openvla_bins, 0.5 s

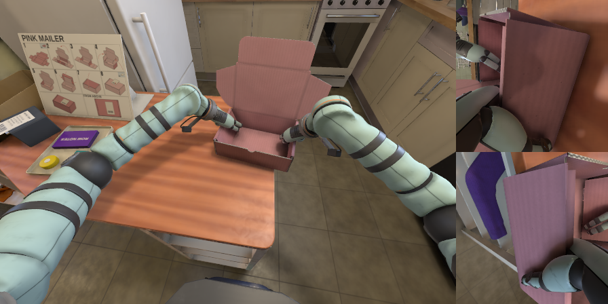R 230 -43 575, 48 6 87, -87 10 48, 5, tips 14 45 103, 17 65 105, 4 61 104. L 2 -96 627, 15 3 99, -94 -30 15, 36, tips 13 -23 105, 18 -74 105, 3 -68 105. Base. Head 9 38. Camera 1264, -4 -62 -78

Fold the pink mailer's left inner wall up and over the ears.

128 128 128 128 128 128 0 128 128 128 128 128 128 128 128 128 128 128 129 128 128 128 0 131 105 117 127 147 125 129 137 126 128 128 128 128 128
